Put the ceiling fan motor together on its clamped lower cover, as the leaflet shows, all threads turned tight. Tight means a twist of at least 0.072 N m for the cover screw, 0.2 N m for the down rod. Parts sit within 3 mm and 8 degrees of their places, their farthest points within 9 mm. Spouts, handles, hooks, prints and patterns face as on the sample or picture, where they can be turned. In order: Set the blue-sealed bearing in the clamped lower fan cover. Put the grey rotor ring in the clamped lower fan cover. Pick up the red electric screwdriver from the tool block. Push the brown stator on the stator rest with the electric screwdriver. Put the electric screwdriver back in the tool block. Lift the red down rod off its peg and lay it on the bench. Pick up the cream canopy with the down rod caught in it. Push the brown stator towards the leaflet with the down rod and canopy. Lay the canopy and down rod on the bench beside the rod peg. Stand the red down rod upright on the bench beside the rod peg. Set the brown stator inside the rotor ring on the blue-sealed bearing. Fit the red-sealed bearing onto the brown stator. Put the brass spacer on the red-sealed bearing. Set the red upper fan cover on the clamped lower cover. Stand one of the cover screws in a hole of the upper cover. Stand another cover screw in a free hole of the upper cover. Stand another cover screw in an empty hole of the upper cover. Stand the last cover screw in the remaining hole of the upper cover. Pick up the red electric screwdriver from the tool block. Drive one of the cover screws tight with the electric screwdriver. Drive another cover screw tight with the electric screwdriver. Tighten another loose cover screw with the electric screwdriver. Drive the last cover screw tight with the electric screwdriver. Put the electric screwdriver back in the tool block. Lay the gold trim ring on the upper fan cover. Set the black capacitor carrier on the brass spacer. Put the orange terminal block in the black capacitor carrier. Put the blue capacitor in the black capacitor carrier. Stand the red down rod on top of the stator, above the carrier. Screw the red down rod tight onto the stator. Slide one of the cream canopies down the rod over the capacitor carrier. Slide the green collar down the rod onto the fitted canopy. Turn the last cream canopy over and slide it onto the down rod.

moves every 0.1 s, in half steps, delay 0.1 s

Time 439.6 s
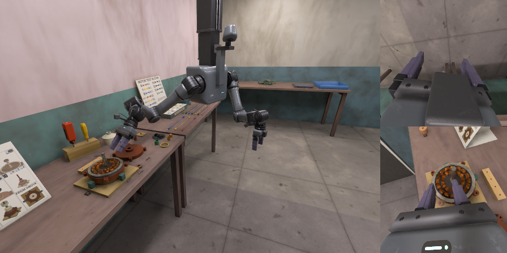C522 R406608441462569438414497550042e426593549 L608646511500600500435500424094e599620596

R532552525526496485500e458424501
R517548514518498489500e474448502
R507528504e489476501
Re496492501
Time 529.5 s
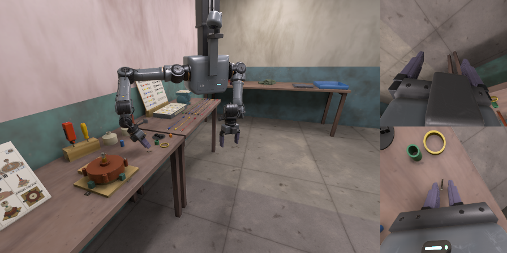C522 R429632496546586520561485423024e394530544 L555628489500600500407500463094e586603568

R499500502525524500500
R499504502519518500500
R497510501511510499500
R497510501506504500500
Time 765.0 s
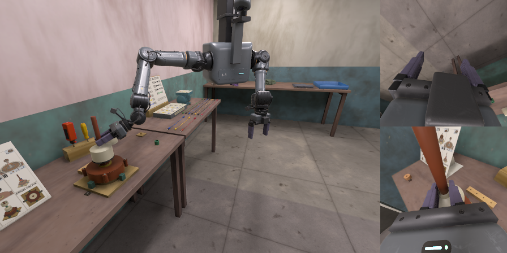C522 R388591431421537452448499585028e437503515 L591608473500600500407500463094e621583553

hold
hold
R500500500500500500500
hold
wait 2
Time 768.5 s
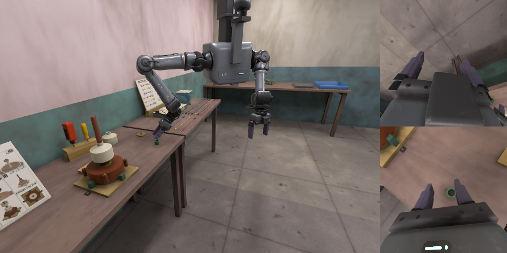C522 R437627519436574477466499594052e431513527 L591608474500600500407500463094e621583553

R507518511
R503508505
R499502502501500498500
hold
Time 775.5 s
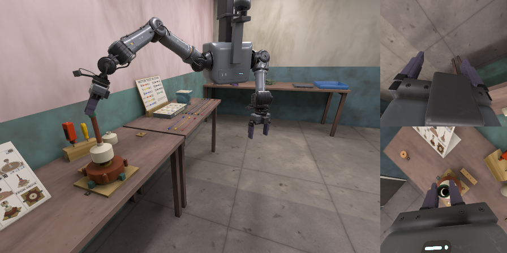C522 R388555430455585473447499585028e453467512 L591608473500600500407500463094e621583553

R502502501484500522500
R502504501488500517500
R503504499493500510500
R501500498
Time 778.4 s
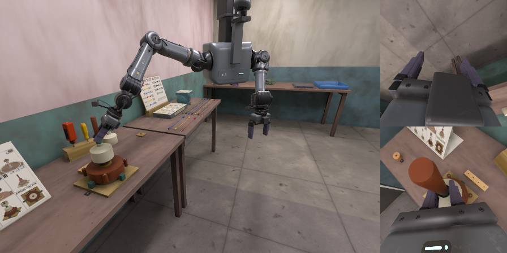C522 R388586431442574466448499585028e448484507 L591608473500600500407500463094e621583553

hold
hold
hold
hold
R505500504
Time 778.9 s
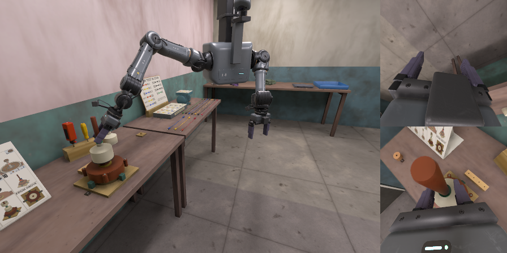C522 R388586431442574465448499585048e448484507 L591608473500600500407500463094e621583553

R523500514
R537500529
R540502544499502504500
R535508562498506508500
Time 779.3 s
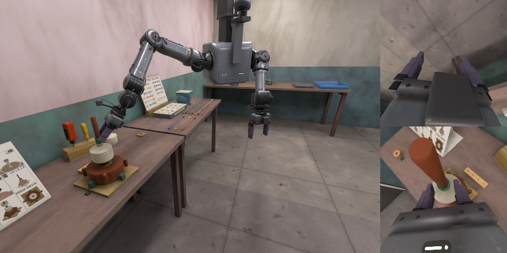C522 R394586435442574465448499585048e448479509 L591608473500600500407500463094e621583553

R526518582496510511500e500480513
R510524593496512513504e499490508
R488526597497512516500e493502508
R468528595495512515500e489512507
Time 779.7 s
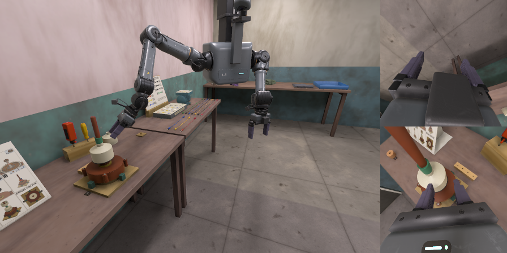C522 R398590453433567468455497589048e447477512 L591608473500600500407500463094e621583553

R456528591495512515500
R451528589495512515500
R451528589495510515500
R451528589495510515500
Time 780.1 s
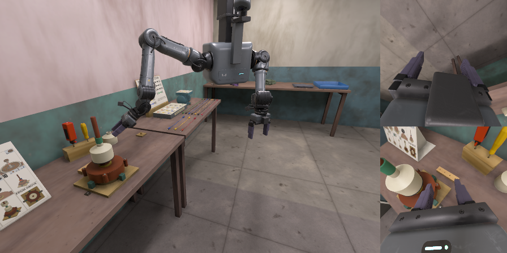C522 R389596474423557472463496593052e443482514 L591608473500600500407500463094e621583553

R451528589495512515500e479542508
R451528589495512517500e479546508
R451528589495510517500
R453528590495510515500
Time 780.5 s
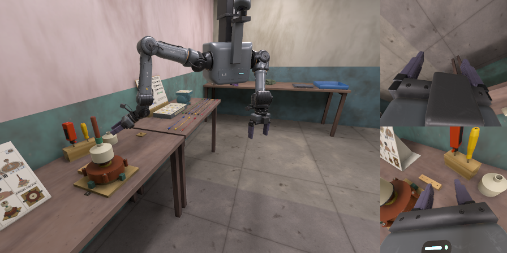C522 R378602493414546477471495596052e439492516 L591608473500600500407500463094e621583553

R451526589495510515500
R453526588495510517500
R453528588495510517500
R453528590493510515500
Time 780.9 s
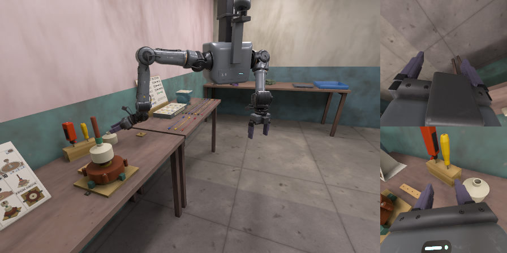C522 R367608513408534482479496598052e433505523 L591608473500600500407500463094e621583553

R453526590493508517500
R458526579495508515500
R473528552497506510500
R487524527498504506500
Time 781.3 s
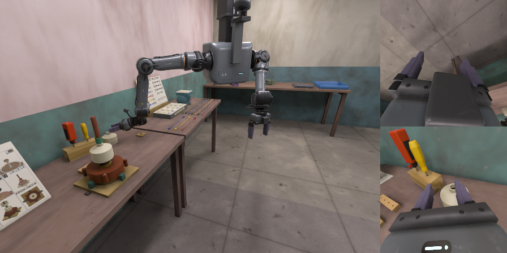C522 R357614531404523487486499599052e430517532 L591608474500600500407500463094e621583553

R494516511
R497508503
hold
hold
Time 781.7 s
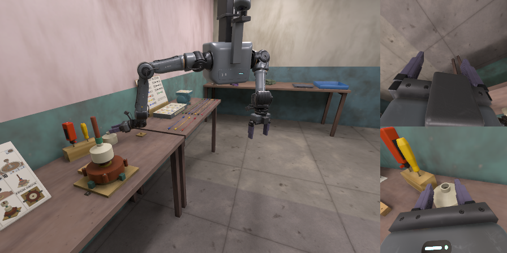C522 R356618534403521488487499599052e429520534 L591608473500600500407500463094e621583553

hold
R494506500497500501500
R483512501
R473514500498498499500
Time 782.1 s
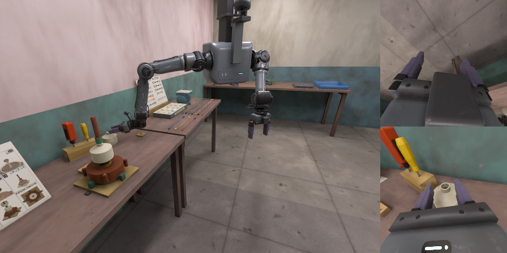C522 R354619534403520487487500599052e429521535 L591608473500600500407500463094e621583553

R465514497
R470510497
R478506497
R488502498
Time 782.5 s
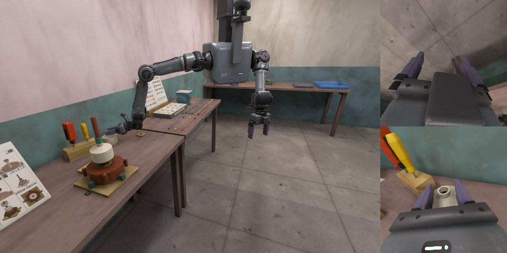C522 R348621533403520486486500599052e429524537 L591608473500600500407500463094e621583553

hold
R500500500
R500500500500500500460
R500500500500500500460
R500500500500500500460
hold
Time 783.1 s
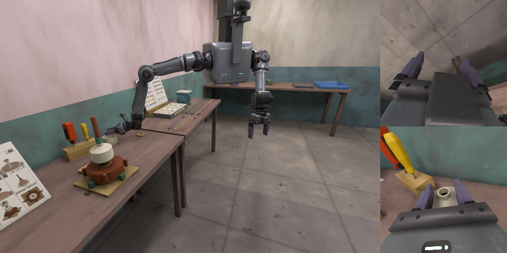C522 R347621533403521486486500599044e429524537 L591608473500600500407500463094e621583553

R500500500500500500460
R500500500500500500470
hold
hold
R500486500
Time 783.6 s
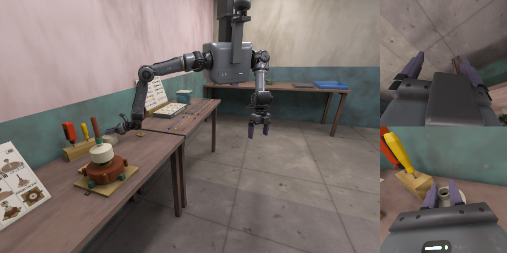C522 R347621533403521486486500599028e429524537 L591608473500600500407500463094e621583553

R501468496496500499500
R504454480485498495500
R512452464471496491500
R518456451468494488500
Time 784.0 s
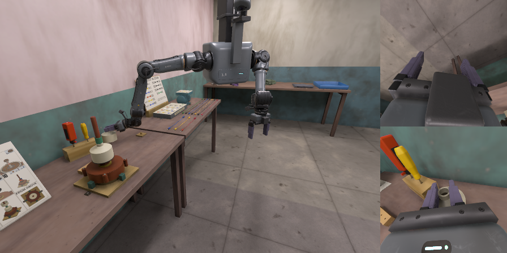C522 R349613529404523482485512598028e430515531 L591608473500600500407500463094e621583553

R522460444468494488500
R521462442466496487500
R521462440467496485500
R521462440468496483500
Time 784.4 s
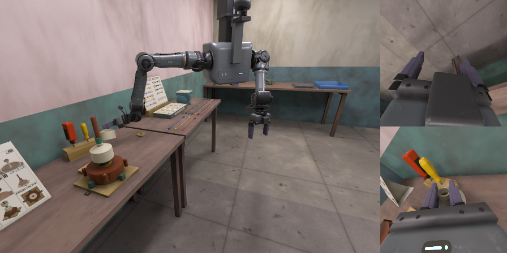C522 R354604517408527473484538591028e433504523 L591608473500600500407500463094e621583553

R523462440468496483500
R523462440469496484500
R523464440470496482500e524458470
R523464440470496482500
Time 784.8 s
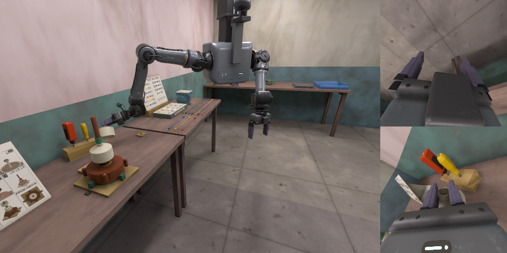C522 R359596503412531463488561579028e438494517 L591608473500600500407500463094e621583553

R523462440471498480500
R521462440469498480500
R521462442471498480500
R523462442471498478500
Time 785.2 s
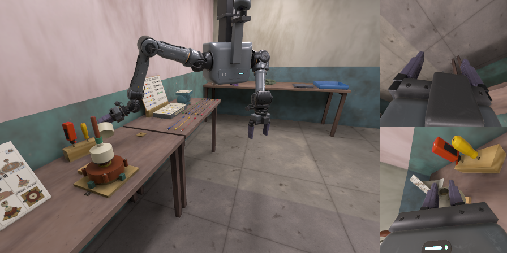C522 R364587490418534454498578562028e442485514 L591608473500600500407500463094e621583553

R525462441472498476500
R523462440474498477500e521466494
R523462440474498477500
R523462440474498477500
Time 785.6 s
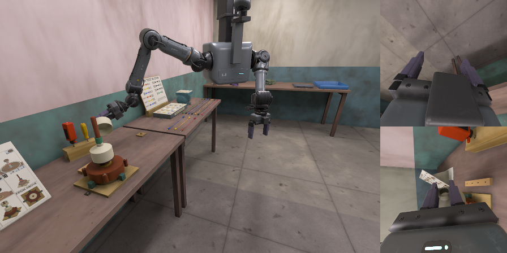C522 R369579477425538446512589545028e447476513 L591608473500600500407500463094e621583553

R523462442474498475500
R523462442475500473500e512470510
R523466442476500476500
R518484455481500481500
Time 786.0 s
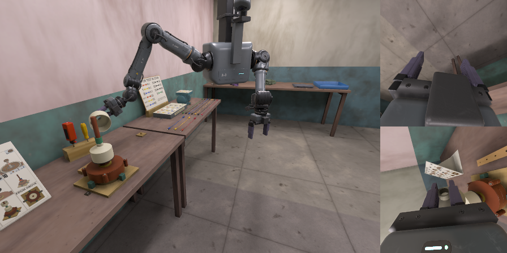C522 R374571464433540438529592527028e449469516 L591608473500600500407500463094e621583553

R512502475487500488500
R506508489
hold
hold
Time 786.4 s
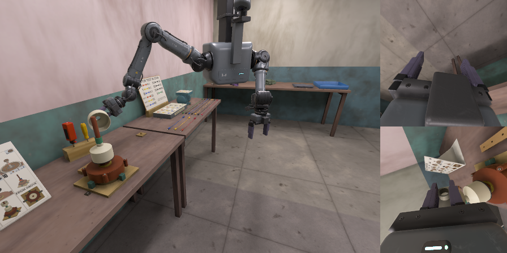C522 R376571460435540436534591522028e447470517 L591608473500600500407500463094e621583553

hold
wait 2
B500500495
B500500482
R500498500 B499500464
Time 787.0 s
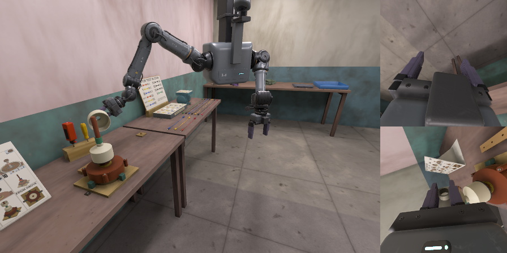C522 R374571463434540437535591522028e446470520 L590608473500600500407500464094e620583552

B499500450
B499501443
B499501444
B500500453
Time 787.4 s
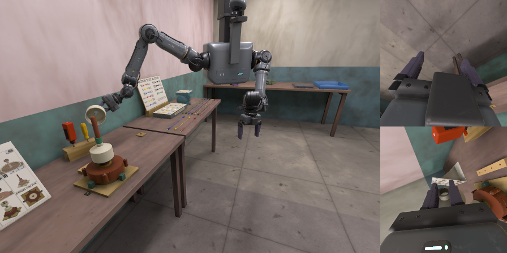C522 R358571494425540447537591516028e437470541 L572608471500600500402500478094e614583544

B500500468
B500500486
hold
hold
